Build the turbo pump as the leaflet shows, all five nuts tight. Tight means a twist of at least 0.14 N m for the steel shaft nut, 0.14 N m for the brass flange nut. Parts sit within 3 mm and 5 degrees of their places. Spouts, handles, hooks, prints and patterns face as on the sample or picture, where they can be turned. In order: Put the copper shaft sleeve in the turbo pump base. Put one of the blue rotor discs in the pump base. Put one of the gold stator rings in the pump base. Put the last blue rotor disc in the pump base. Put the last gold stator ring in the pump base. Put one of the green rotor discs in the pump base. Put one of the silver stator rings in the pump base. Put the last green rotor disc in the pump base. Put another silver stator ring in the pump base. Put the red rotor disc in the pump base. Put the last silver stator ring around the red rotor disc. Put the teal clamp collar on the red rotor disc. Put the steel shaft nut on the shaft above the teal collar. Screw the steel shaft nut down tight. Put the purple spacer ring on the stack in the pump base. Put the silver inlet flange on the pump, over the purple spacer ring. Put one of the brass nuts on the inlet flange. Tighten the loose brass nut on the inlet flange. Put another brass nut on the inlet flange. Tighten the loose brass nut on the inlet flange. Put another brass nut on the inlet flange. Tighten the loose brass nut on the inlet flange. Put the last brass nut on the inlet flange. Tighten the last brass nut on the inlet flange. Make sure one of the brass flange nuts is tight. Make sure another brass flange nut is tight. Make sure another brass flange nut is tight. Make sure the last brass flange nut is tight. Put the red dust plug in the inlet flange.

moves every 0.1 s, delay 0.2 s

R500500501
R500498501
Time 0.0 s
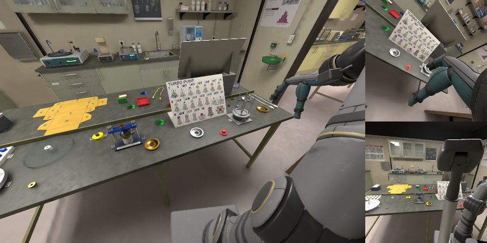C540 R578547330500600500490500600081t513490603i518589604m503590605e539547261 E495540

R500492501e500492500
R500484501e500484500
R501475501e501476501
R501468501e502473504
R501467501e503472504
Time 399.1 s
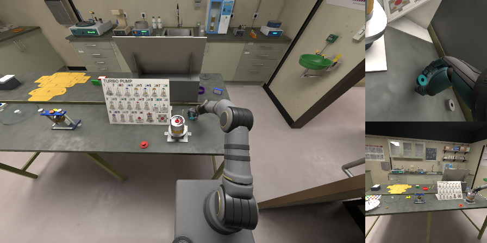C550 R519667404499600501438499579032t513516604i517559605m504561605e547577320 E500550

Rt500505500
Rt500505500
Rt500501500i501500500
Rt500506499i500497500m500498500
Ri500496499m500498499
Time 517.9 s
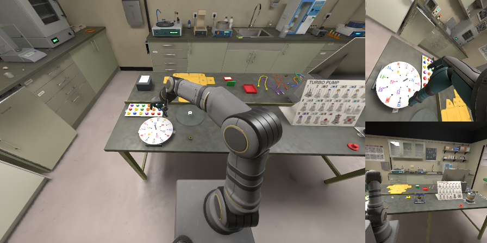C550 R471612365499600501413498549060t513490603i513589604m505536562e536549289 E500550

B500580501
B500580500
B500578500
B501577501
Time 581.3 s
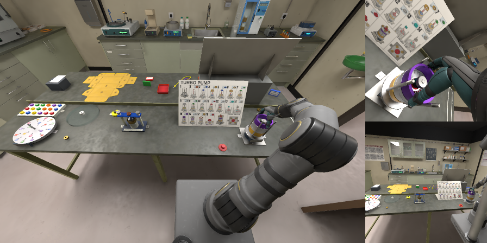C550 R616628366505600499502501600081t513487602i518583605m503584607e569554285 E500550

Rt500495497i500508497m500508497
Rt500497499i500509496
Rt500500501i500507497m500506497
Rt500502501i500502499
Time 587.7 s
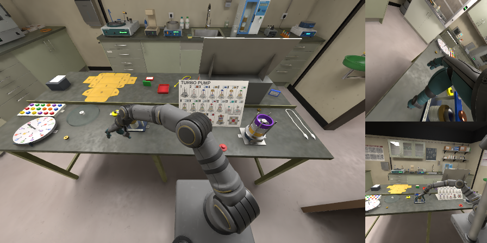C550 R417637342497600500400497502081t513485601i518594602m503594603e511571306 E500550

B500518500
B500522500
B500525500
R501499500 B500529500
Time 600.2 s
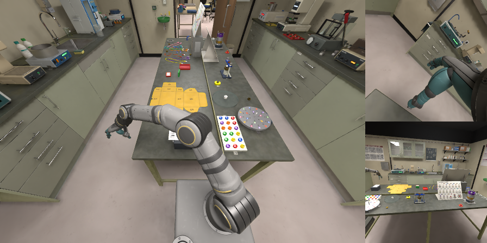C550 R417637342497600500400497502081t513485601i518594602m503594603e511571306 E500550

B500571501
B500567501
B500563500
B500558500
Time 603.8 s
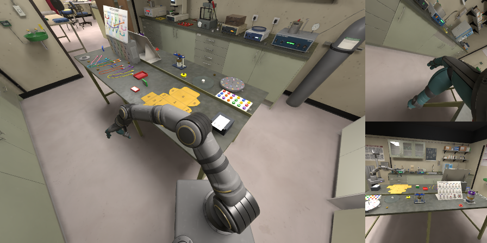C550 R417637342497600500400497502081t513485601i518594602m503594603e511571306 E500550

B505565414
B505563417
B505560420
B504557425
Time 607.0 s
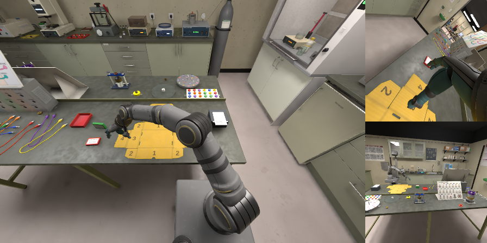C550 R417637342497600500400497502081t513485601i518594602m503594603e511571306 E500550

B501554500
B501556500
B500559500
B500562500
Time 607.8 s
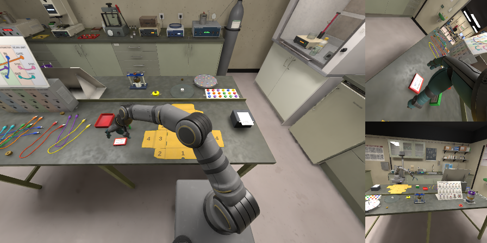C550 R417637342497600500400497502081t513485601i518594602m503594603e511571306 E500550

B500574500
B500576500
B500577500
B500578500
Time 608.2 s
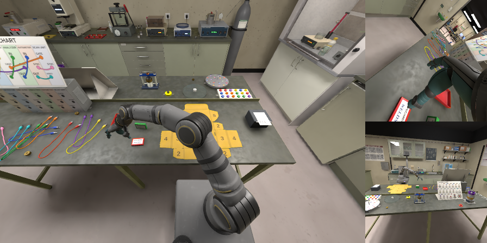C550 R417637342497600500400497502081t513485601i518594602m503594603e511571306 E500550

B500580500
B500581500
B501582499
B501582499
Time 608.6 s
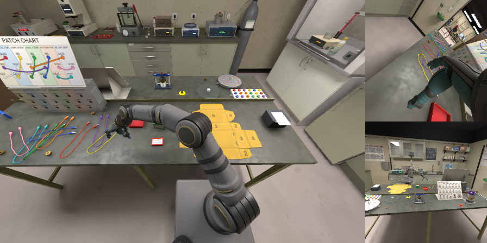C550 R417637342497600500400497502081t513485601i518594602m503594603e511571306 E500550

B500582500
B500582500
B500583500
B500583500
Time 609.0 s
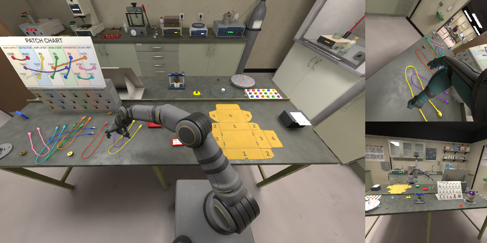C550 R417637342497600500400497502081t513485601i518594602m503594603e511571306 E500550

B500582500
B500581500
B500580500
B500579500
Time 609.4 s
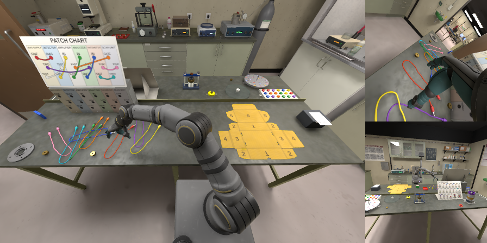C550 R417637342497600500400497502081t513485601i518594602m503594603e511571306 E500550

B500578500
B500577500
B500575500
B501573500
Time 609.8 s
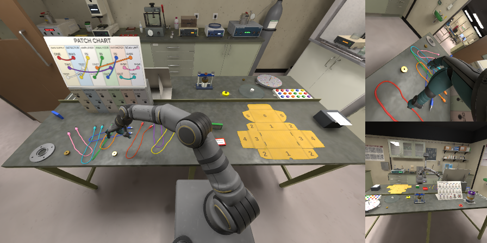C550 R417637342497600500400497502081t513485601i518594602m503594603e511571306 E500550

B501571500
B500570500
B500567500
B500564500
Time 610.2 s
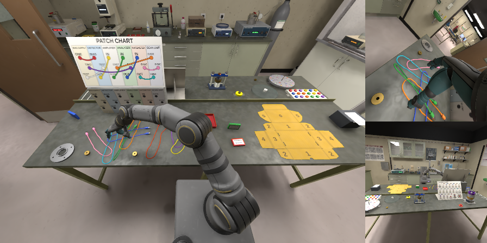C550 R417637342497600500400497502081t513485601i518594602m503594603e511571306 E500550

B500561500
B500559499
B500556499
B500553500
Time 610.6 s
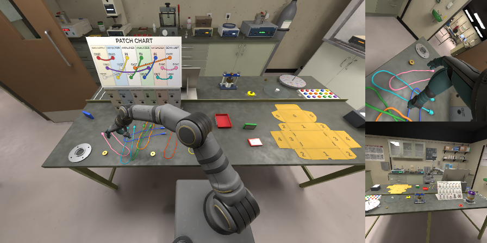C550 R417637342497600500400497502081t513485601i518594602m503594603e511571306 E500550

B500549500
B500546500
B500542500
B500539500
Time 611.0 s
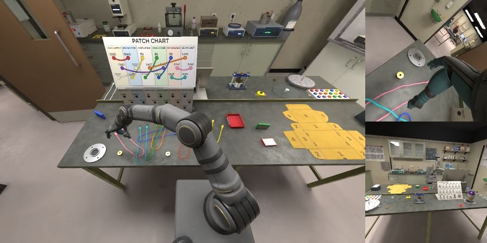C550 R417637342497600500400497502081t513485601i518594602m503594603e511571306 E500550

B500535500
B500532500
B500528500
B500524500
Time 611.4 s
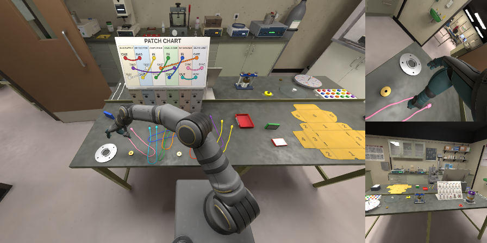C550 R417637342497600500400497502081t513485601i518594602m503594603e511571306 E500550

B500519500
B500515500
B500511500
B500508500
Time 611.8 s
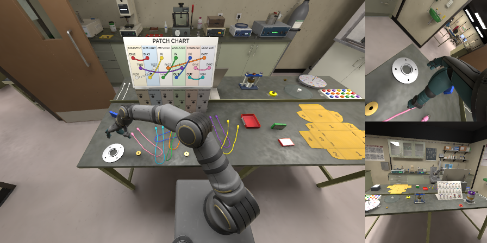C550 R418637342497600500400497502081t513485601i518594602m503594603e511571306 E500550

hold
hold
hold
hold
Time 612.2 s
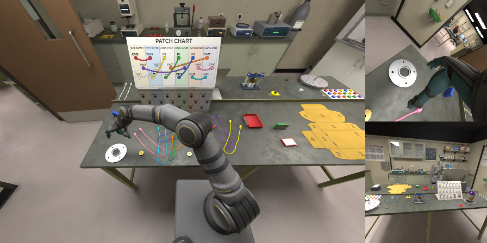C550 R417637342497600500400497502081t513485601i518594602m503594603e511571306 E500550

Ri499499500m500496501
Rt500501501i498498501m500477499
Rt500503502i496497502m501455484
Rt500504502i496496502m501451466
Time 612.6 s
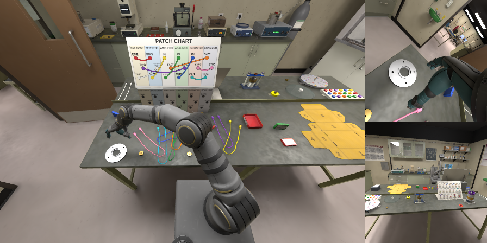C550 R417637342497600500400497502081t513485601i518593602m503593603e511571306 E500550

Rm501468463
Rm501487475
hold
Rm501499496
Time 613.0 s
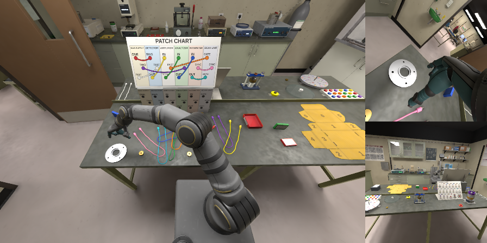C550 R417637342497600500400497502064t513489603i513590604m504540574e511571306 E500550

R501500500t500507502i500498501
R498507497500500499500t500510499i500493502
R495517494500500498500t500514494i500489496
R490530490500499497500t500513488i500488492
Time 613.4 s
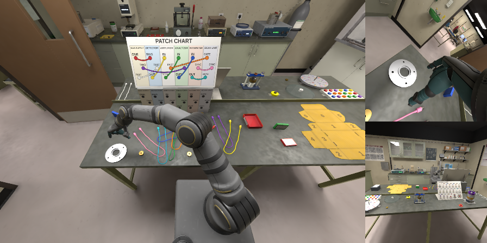C550 R417637342497600500400497502060t513490603i513588604m505537563e511571306 E500550

R487539487500499497500t500509488i500489486
R488541487500499497500t500503499i500497498
R491539489500500497500t500500499i500501499
R495533493500500497500t500501498i500499499
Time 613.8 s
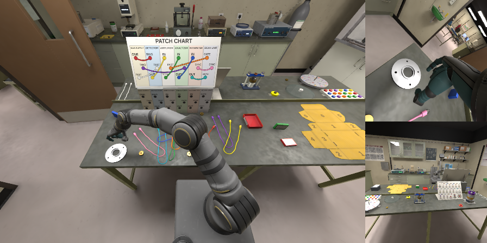C550 R414645339500600500400500502035t513507594i513573597m506537562e507574307 E500550

R497527497500500497500t500505498i500493497m500500499
R500518499t500510499i501488497m500500497
Rt500500499i500500498m499500500
Rt500502499i500500499m500499500
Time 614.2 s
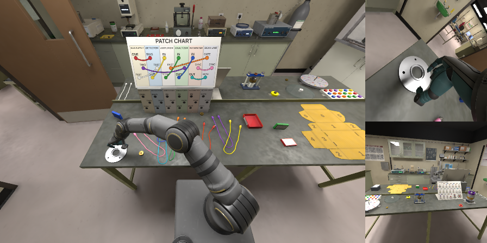C550 R412657336503600500400503501032t513509593i513570595m506537562e502580307 E500550

Rt500497498i500503498m500500502
Rt500496499i500503498m500500501
hold
hold
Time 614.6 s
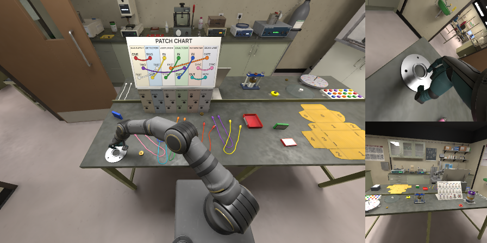C550 R412659336504600500400504501026t513513592i513567593m505536562e501581307 E500550

hold
hold
R501508498
R502517496
R503525495
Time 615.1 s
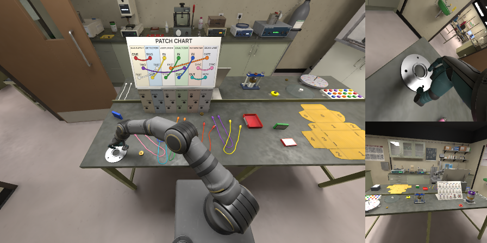C550 R412659336504600500400504501032t513509591i513570591m505537562e502581307 E500550

R503526496
R502523498
R501518499
hold
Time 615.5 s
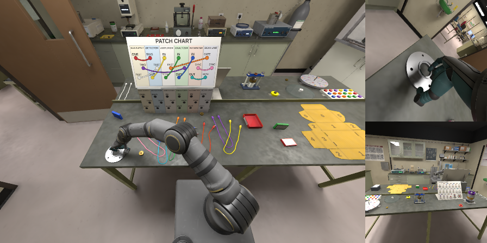C550 R412666335504600500400504501032t513509591i513570591m505537562e501584308 E500550

R501504500
hold
Ri499500501
hold
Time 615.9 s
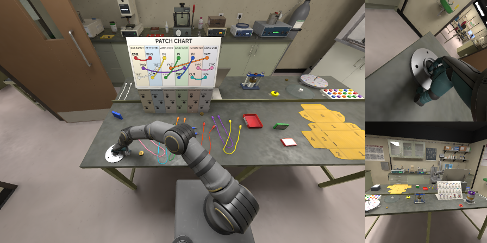C550 R412670335504600500400504501032t513509591i513570591m505537562e500586308 E500550

hold
Rt500505499i501495500
Rt501511499i502489500
Rt501511499i502488500
Rt500505500i501488500
Rt500502499i500497499
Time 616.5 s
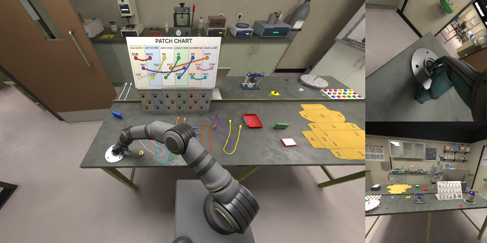C550 R412670335504600500400504501023t514514591i514563591m505537562e500586308 E500550

Rt500511497i501489495m500500498
Rt502521493i504482491m500500497
Rt502523492i504480490
Rt502523492i504478489m500500497
Rt501524491
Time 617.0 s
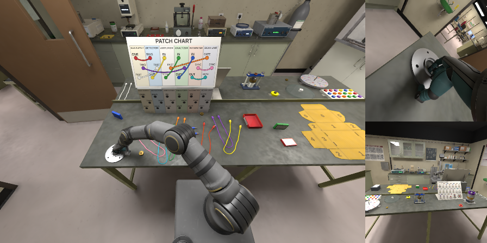C550 R412670335504600500400504501021t514515591i514561591m505537561e500586308 E500550

Rt502524491m500500497
hold
hold
R501496501m500500498
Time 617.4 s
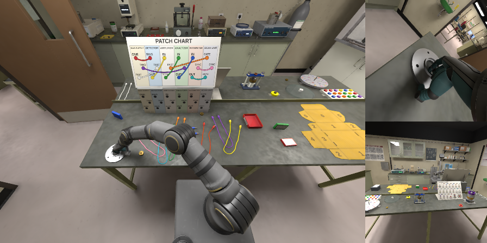C550 R412670335504600500400504501021t514515591i514561591m505537557e500586308 E500550

R501491501
R501481501
R502470500500500501500i505477488m500500498
R506456501
R514444503500500502500
